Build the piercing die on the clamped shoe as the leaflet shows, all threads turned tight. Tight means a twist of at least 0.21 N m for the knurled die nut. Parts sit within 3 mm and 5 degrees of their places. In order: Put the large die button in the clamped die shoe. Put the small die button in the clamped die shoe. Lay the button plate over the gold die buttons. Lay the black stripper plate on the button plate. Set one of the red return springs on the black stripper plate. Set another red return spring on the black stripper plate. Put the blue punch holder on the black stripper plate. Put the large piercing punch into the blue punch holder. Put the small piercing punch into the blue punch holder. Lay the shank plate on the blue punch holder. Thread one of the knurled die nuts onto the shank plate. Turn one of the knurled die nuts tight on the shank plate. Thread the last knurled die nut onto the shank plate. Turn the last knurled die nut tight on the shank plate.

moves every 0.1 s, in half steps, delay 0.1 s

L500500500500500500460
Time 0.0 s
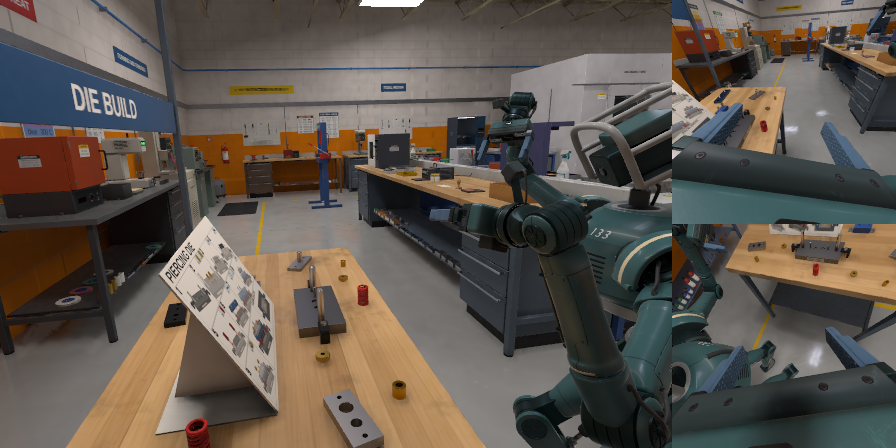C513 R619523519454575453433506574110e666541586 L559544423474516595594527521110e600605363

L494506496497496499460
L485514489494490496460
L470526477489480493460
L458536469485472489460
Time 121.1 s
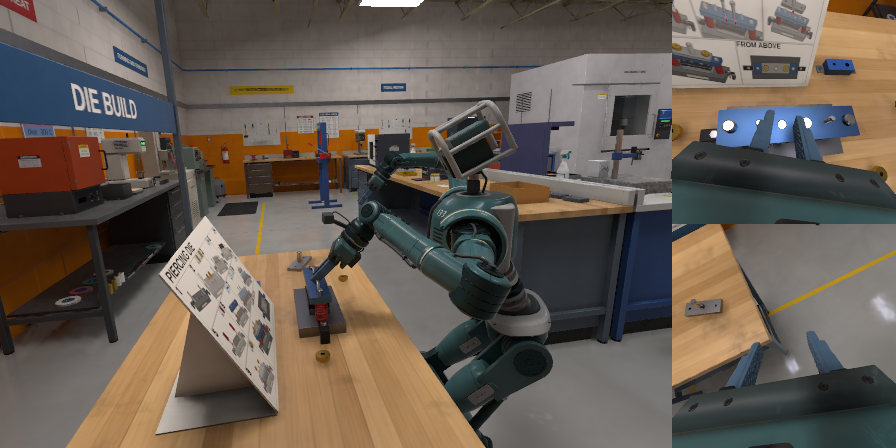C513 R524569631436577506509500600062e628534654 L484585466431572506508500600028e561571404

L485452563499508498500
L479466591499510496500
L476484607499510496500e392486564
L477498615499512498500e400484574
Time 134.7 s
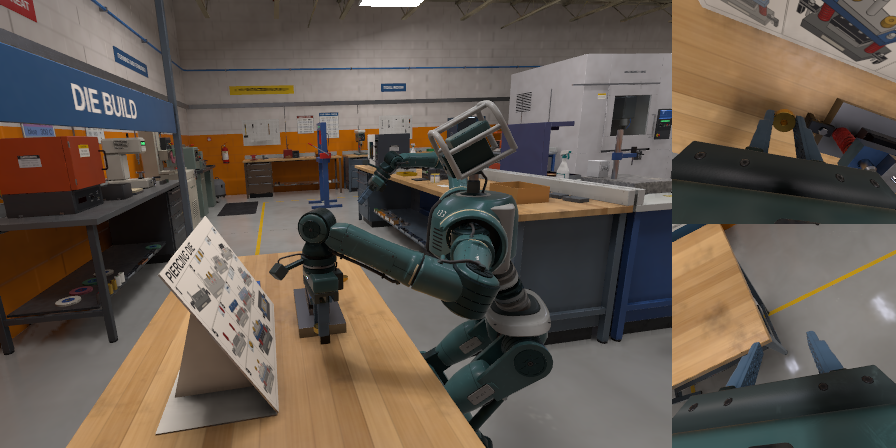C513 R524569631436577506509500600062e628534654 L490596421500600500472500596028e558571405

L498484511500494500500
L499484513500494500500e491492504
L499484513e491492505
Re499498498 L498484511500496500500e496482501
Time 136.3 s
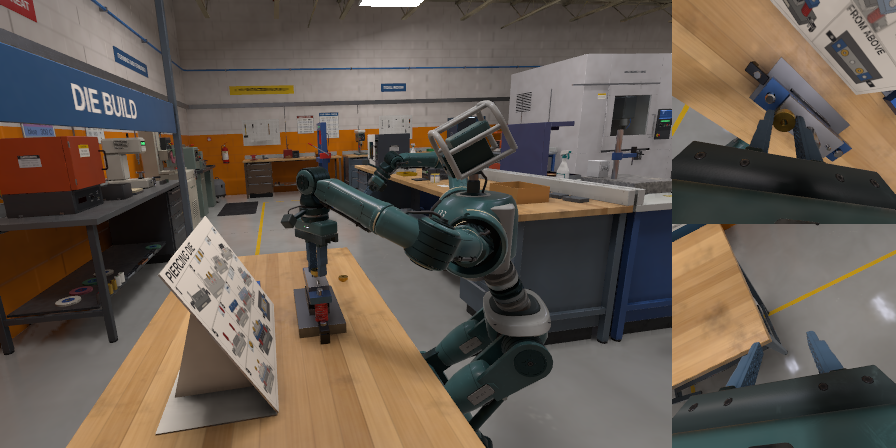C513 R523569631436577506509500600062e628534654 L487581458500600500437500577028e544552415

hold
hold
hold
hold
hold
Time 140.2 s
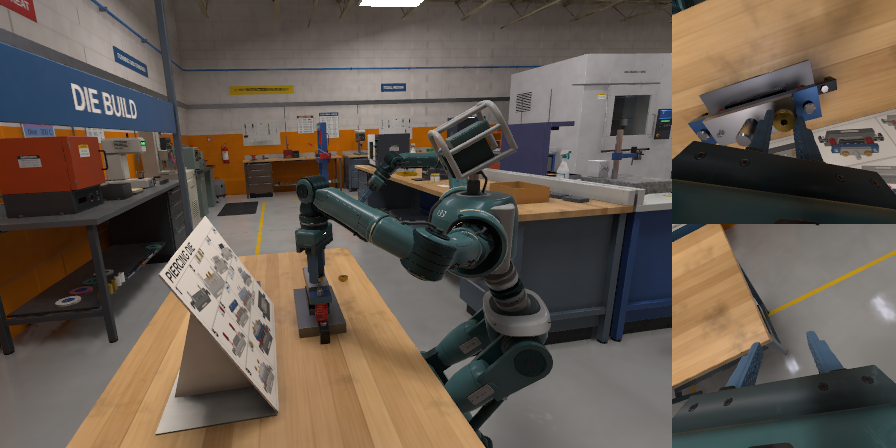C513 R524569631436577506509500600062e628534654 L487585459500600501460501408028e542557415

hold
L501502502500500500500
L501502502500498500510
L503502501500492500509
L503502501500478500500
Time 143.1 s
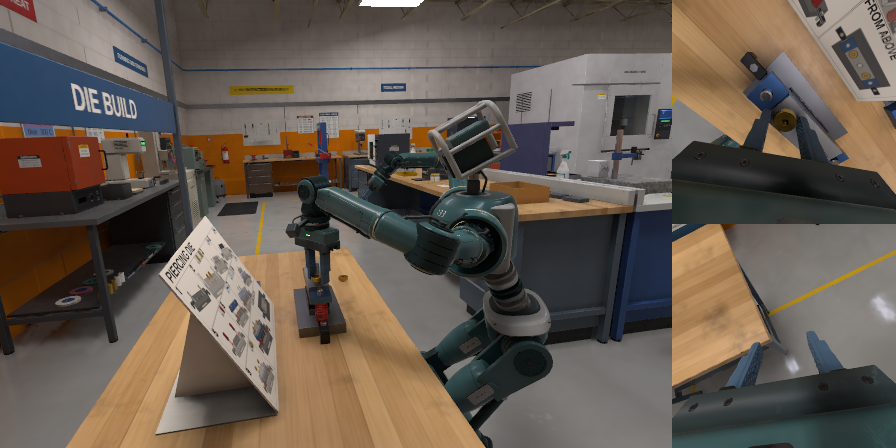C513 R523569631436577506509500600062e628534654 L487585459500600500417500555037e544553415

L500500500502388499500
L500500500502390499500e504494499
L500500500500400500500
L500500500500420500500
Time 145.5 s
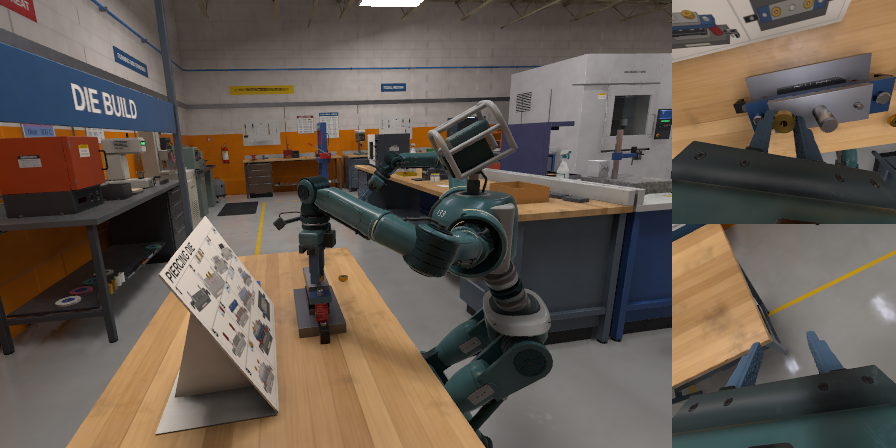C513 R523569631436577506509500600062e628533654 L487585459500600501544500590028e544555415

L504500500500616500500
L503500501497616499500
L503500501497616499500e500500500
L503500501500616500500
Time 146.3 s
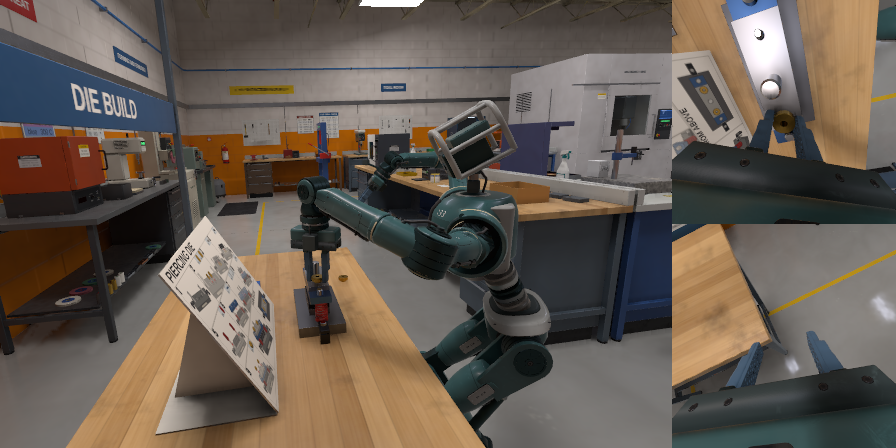C513 R523569631436577506509500600062e628534654 L487585459500600501587500450028e543556415

L503500501500614500500
L503500501500614500500
L503500501500616500500
L503500501500612500500e502498499
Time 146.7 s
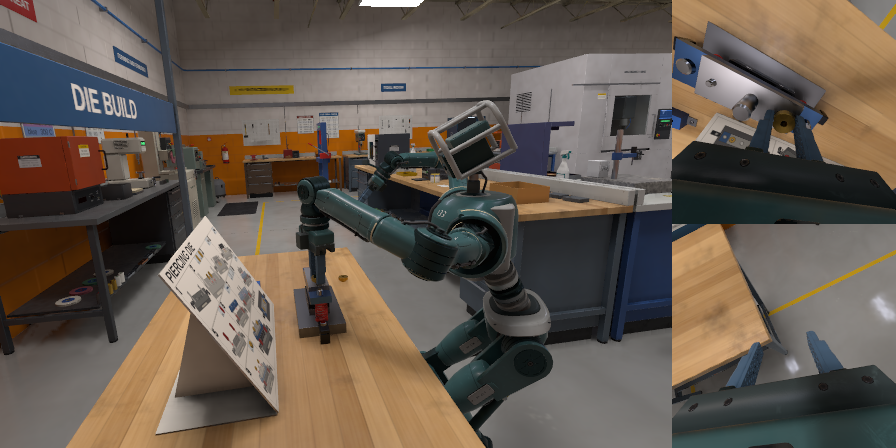C513 R523569631436577506509500600062e628534654 L487585459500600501523501403028e543557415

L503500501500596500500
L503500501498576501500
L503500503498544501500
L503500503500520500500
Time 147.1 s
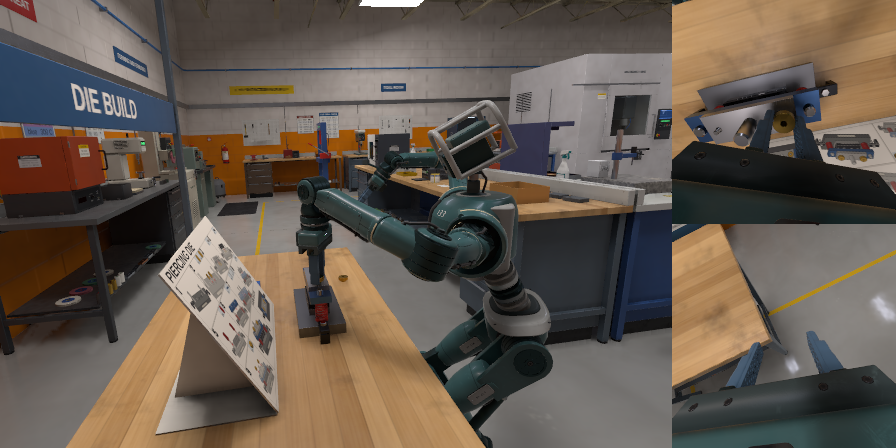C513 R523569631436577506509500600062e628534654 L487586459500600501462501407028e543557414

hold
hold
L503500501499492498510
L503500501499478498508
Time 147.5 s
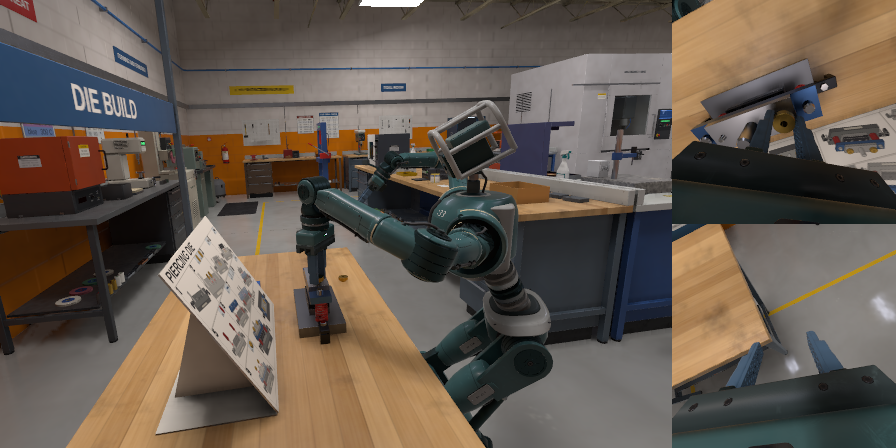C513 R523569631436577506509500600062e628534654 L487586459499600501459501409028e543557415

L501500502500444500500
L500500500500410500500
L500500500502392499500e504494499
L500500500502388499500
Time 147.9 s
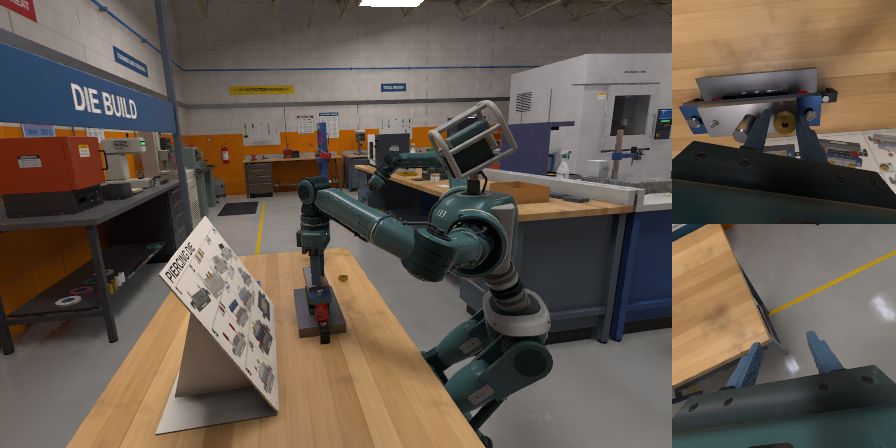C513 R524569631436577506509500600062e628533654 L487586459500600500505500400036e543557415

L500500500501386502500
L500500500500386500500
L500500500500388500500
L500500500502388499500e504490500
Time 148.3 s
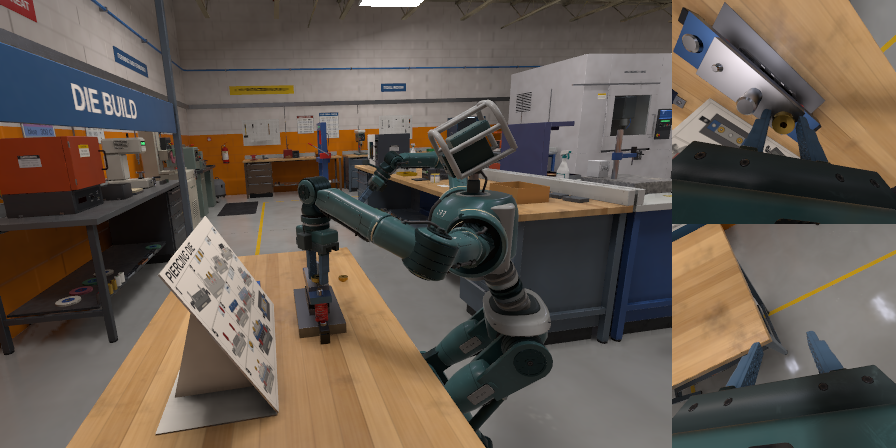C513 R524569631436577506509500600062e628533654 L487585459500600500576500435036e543557415

L500500500502386499500
L500498500500386500500
L500500500500388500500
L500500500500388500500
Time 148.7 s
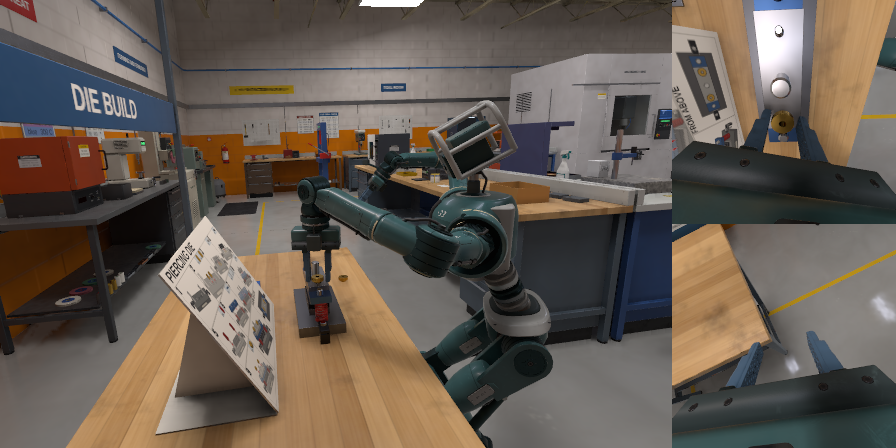C513 R523569631436577506509500600062e628534654 L487585459500600500599500511036e543555415

L502500499500388500500
L500502500500386500500e504494499
L500502500500386500500
L500500500501386502500
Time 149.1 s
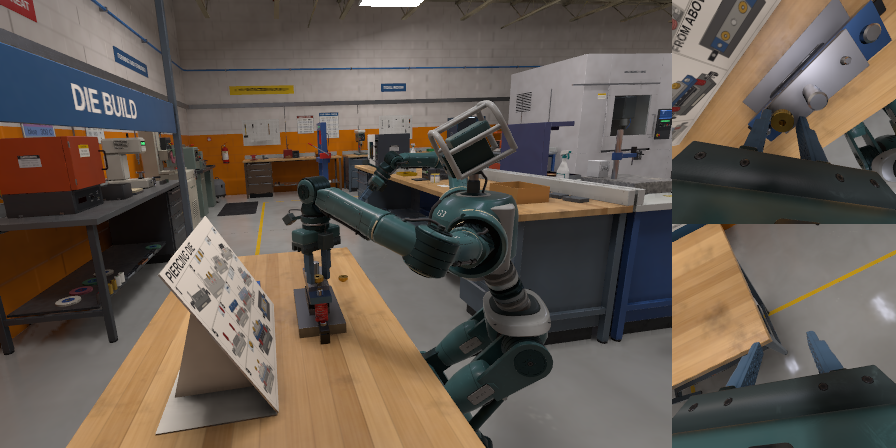C513 R523569631436577506509500600062e628533654 L487586459500600500560500580036e543555415

L500500500500388500500
L500500500502386499500e503492501
L500500500502386499500
L500498500500388500500
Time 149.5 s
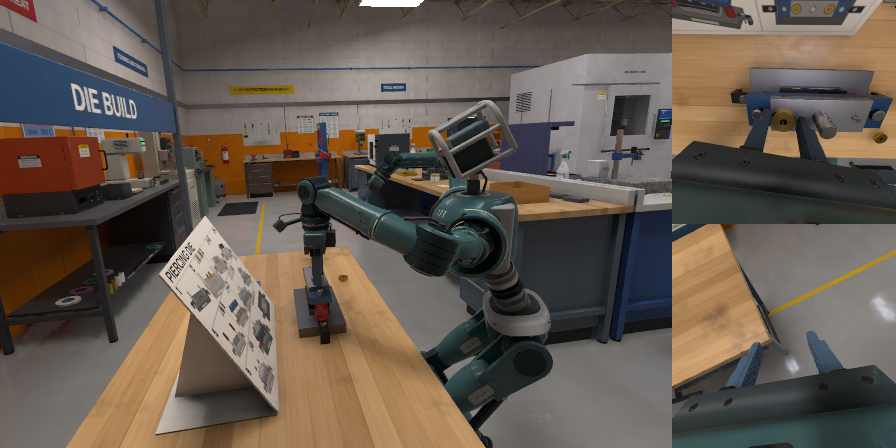C513 R523569631436577506509500600062e628534654 L487586459500600501483499599036e544554415

L500500500500388500500
L500500500500388500500
L500500500500388500500e504496499
L500500500500388500500
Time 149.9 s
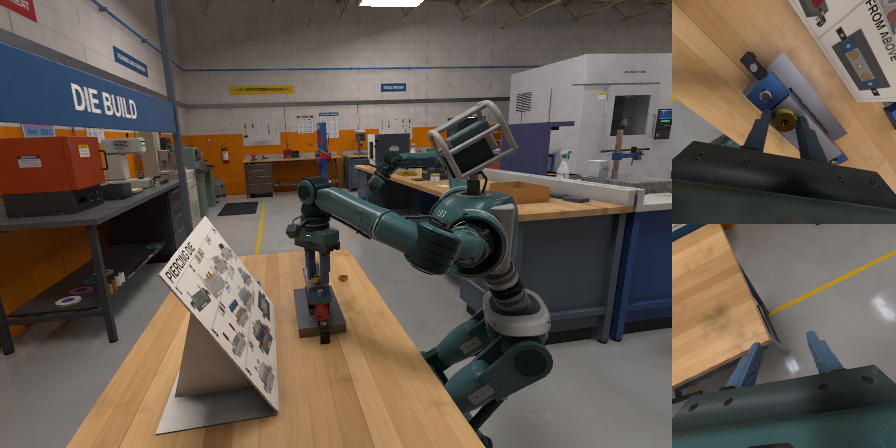C513 R523569631436577506509500600062e628534654 L487586459500600500417500556036e544554415

L500500500500388500500
L500500500502390499500e503492501
L500500500502402499500
L500500500500420500500
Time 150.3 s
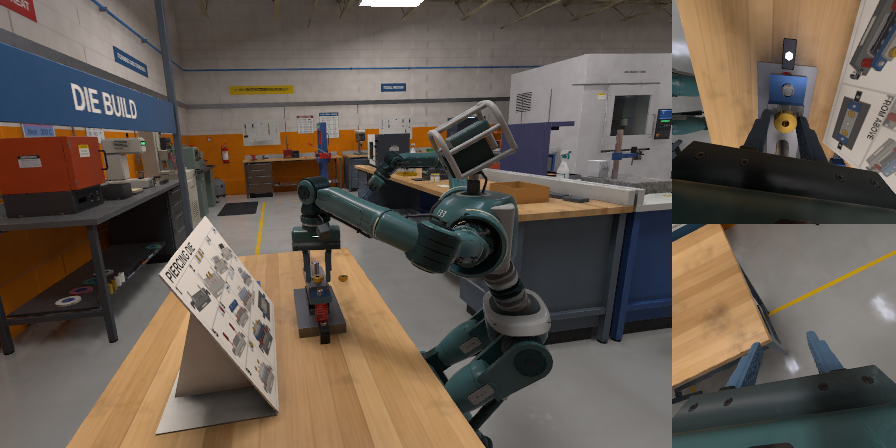C513 R523569631436577506509500600062e628534654 L487586459500600501402500479036e545553415

L500500500500452500500
L500500500500482500500
hold
hold
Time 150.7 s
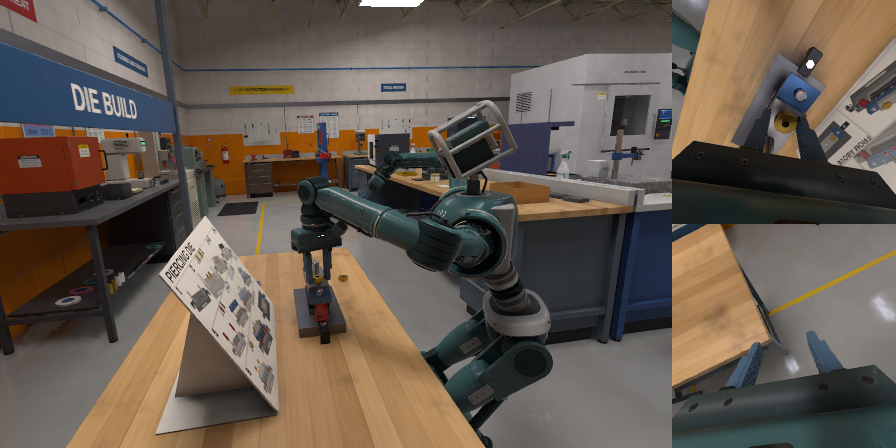C513 R524569631436577506509500600062e628534654 L487586459500600501412500452036e545553415

L500500500500510500464
L500500500500526500500
L501500502500560500500
L503500503500592500500
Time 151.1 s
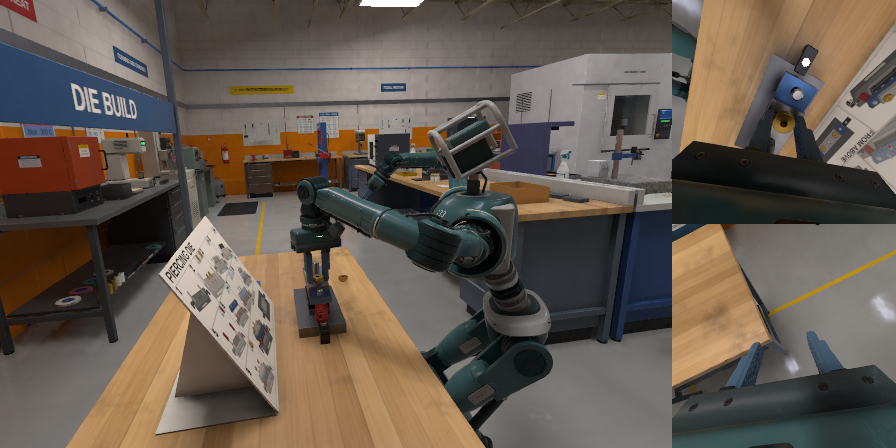C513 R523569631436577506509500600062e628534654 L487586458500600501404500471029e544553415

L503500503500612500500e500500500
L503500503500616500500
L503500503500614500500
L503500503500616500500
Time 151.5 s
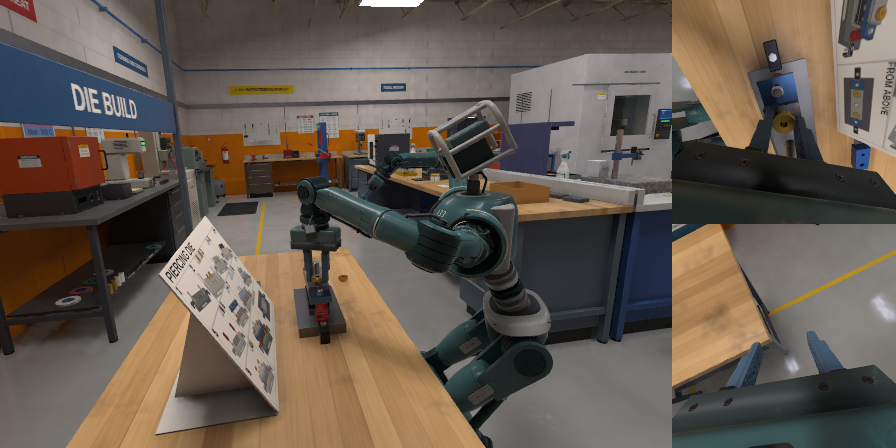C513 R523569631436577506509500600062e628534654 L487586458500600501412500548029e544554415

L503500503500616500500
L505500502500616500500e500500500
L505500502500616500500
L505500502498614501500
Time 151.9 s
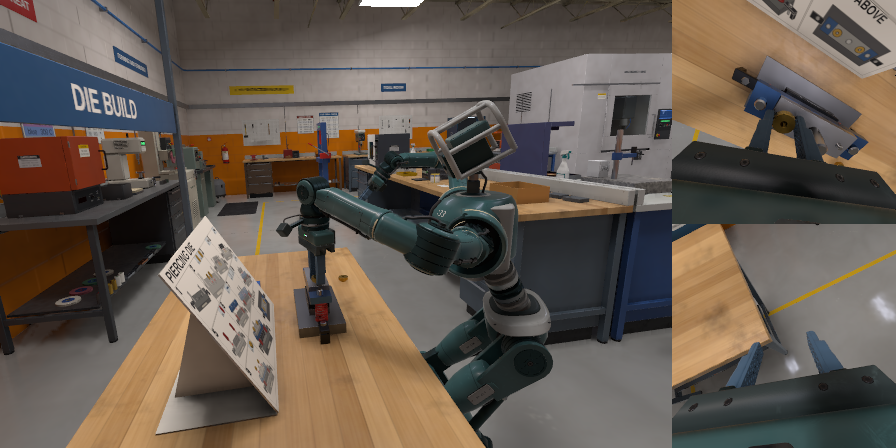C513 R523569631436577506509500600062e628534654 L487586459500600501475499597029e544554415

L505500502500616500500
L505500502499616498500
L505500502499614498500e500498500
L504500500499616498500
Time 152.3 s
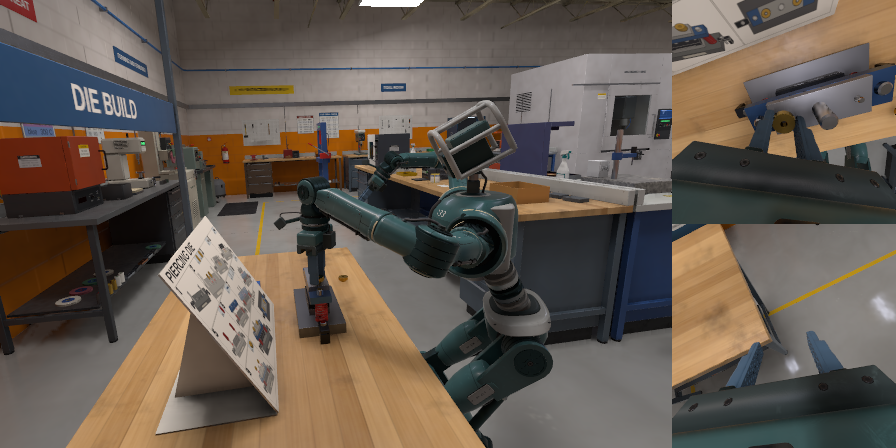C513 R523569631436577506509500600062e628533654 L487586459500600501553500585029e543555414

L504500500498616501500
L504500500498616501500
L504500500497616499500
L504500500497616499500e502500499
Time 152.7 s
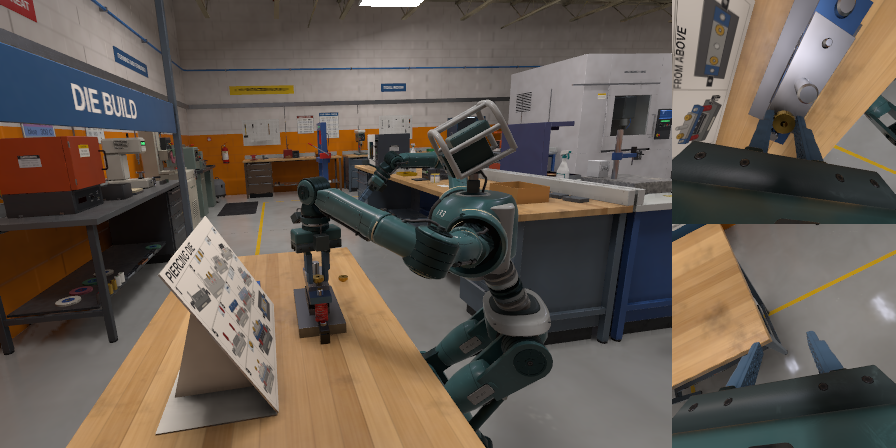C513 R523569631436577506509500600062e628533654 L487586459499600501598500519029e543556414

L503500501500614500500
L503500501500616500500
L503500501500616500500
L503500501500616500500e502498499
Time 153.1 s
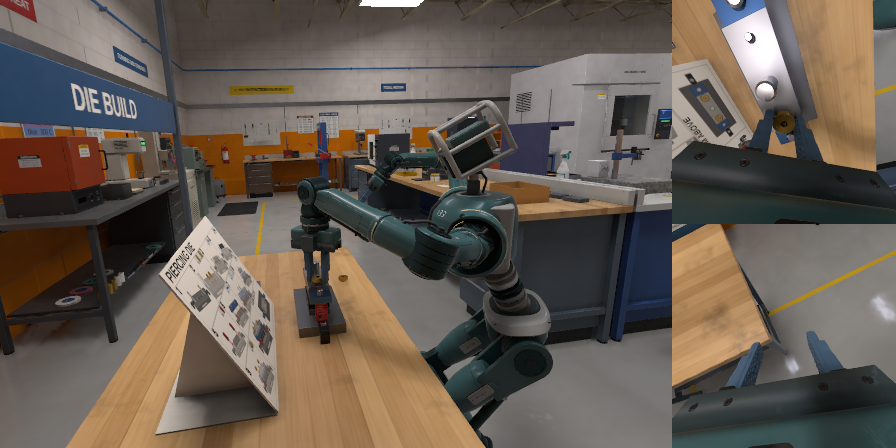C513 R523569631436577506509500600062e628534654 L487586459500600501581501442029e543557415

L503500501498616501500
L503500501498614501500
L503500501500616500500
L503500501499614498500
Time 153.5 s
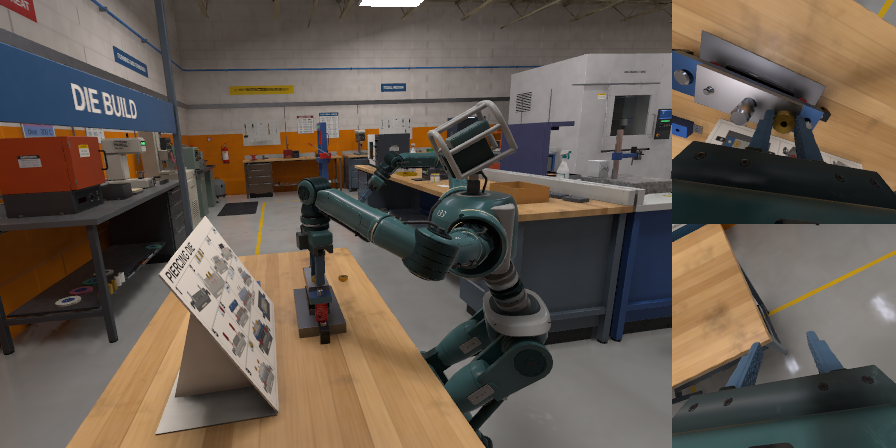C513 R523569631436577506509500600062e628534654 L487586459499600501513501401029e543557414

L503500501499598498500
L503500501500576500500
L503500501500544500500
hold
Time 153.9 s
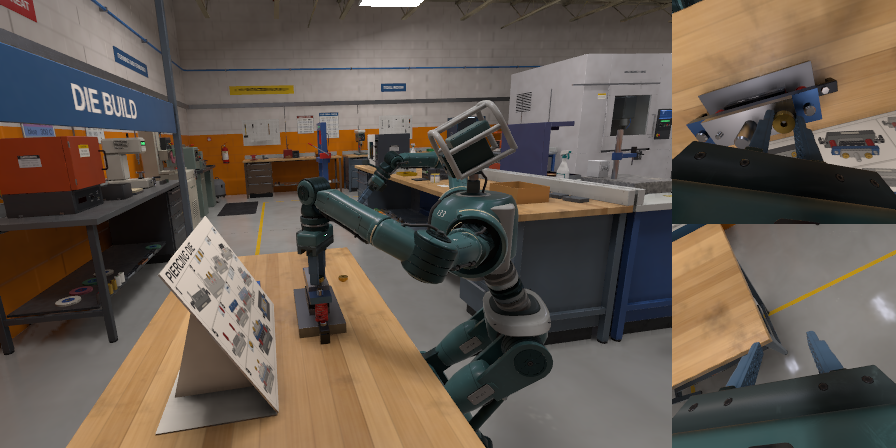C513 R523569631436577506509500600062e628534654 L487586459500600501460501408029e543558414

hold
hold
L503500503500494500510
L503500503500480500508e501490502
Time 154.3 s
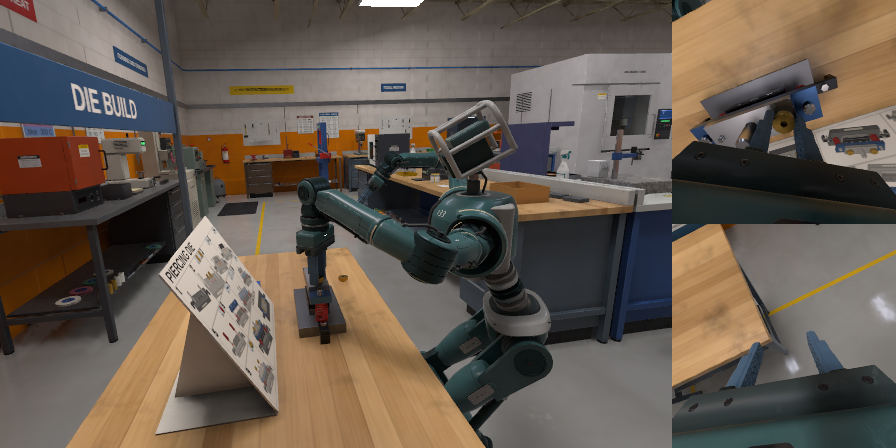C513 R523569631436577506509500600062e628534654 L487586459500600501461501408033e543558414

L501498502500444500500
L500498500500410500500
L499500498502390499500
L499502498502388499500
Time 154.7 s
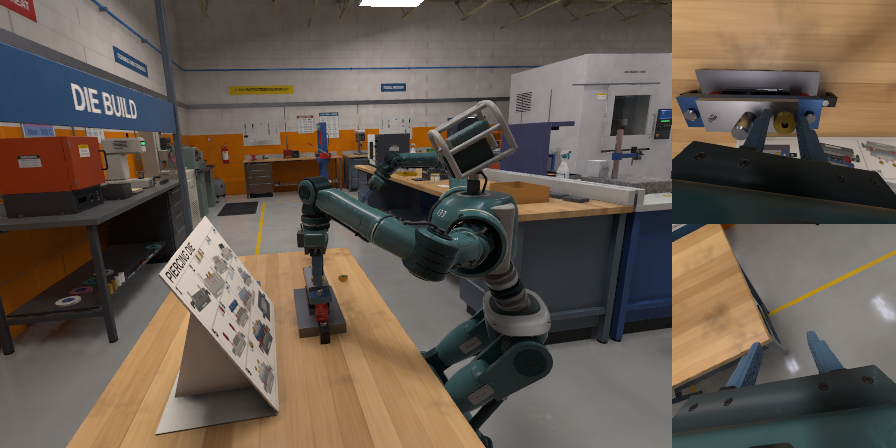C513 R523569631436577506509500600062e628534654 L487586459500600501515501401037e543557414

L500500500502386499500e501492502
L500500500500388500500
L500498500500388500500
L500502500502388499500
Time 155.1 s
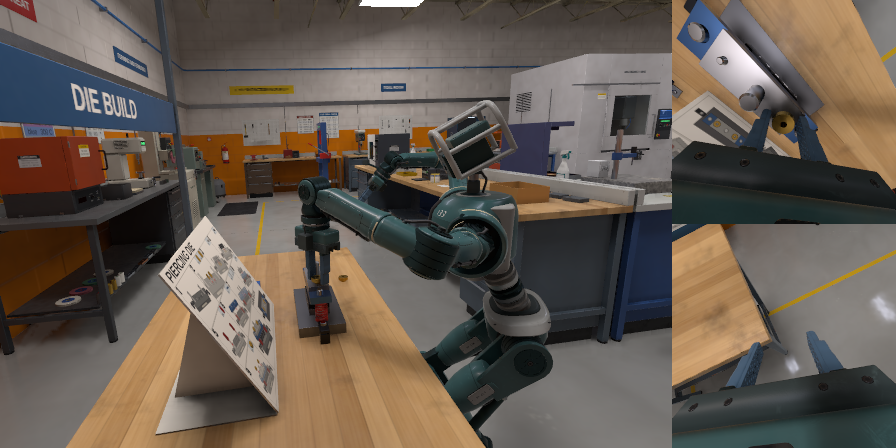C513 R524569631436577506509500600062e628534654 L487586459499600500582501443037e543556414

L500502500502386499500
L500500500500386500500e503490501
L500498500500388500500
L500498500500388500500
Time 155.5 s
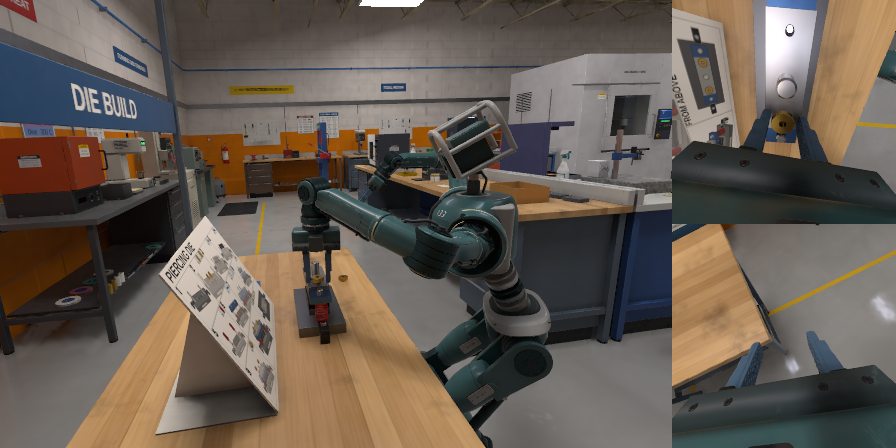C513 R524569631436577506509500600062e628534654 L487586459500600500598500521037e543555415

L500502500502388499500
L500500500502386499500
L500500500500388500500e504494499
L500500500500386500500
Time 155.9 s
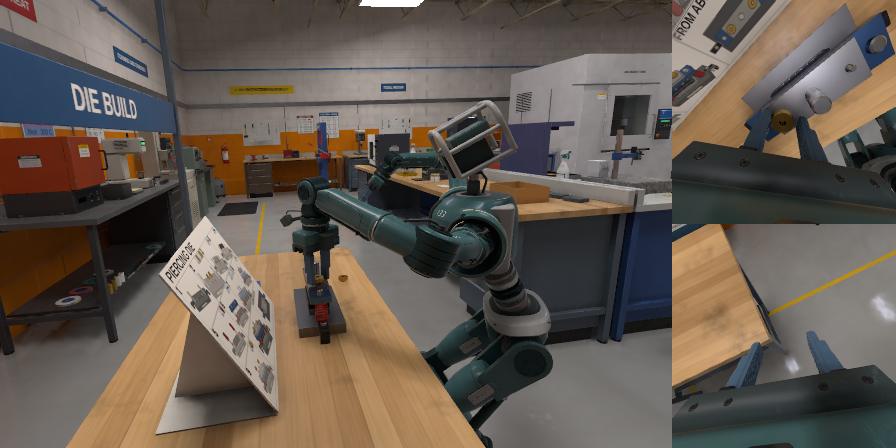C513 R523569631436577506509500600062e628534654 L487586459500600500544500590037e543555415

L500500500500386500500
L500500500500386500500
L500500500500388500500e503492501
L500500500500388500500
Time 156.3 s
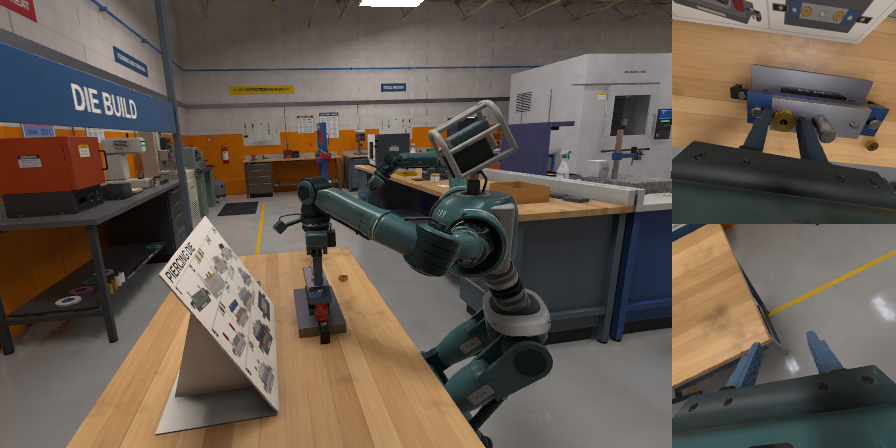C513 R523569631436577506509500600062e628534654 L487586459500600500474500596037e544554415

L500500500500388500500
L500500500500388500500
L500500500500386500500
L502500499502386499500e504496499
